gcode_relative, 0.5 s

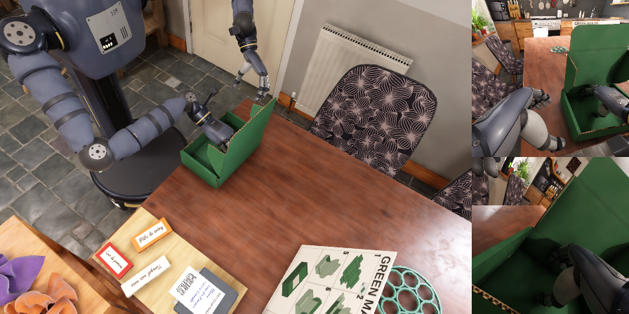R 563 32 784, 37 0 -93, 93 0 37, 66, tips 14 7 124, 21 87 125, 4 87 125, -12 87 122, -28 90 109. L 497 204 887, 2 -57 -82, -100 -7 2, 75, tips 15 -2 124, 21 -92 126, 4 -92 125, -13 -92 122, -27 -93 108. Base. Camera 865 -444 1612, -28 47 -84, 81 59 6

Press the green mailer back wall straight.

T1 G91 G1 X21.5 Y0.1 Z0.0 A0.0 B0.0 C0.0 S65.7
T2 G91 G1 X0.0 Y0.0 Z0.0 A0.0 B0.0 C0.0 S75.2
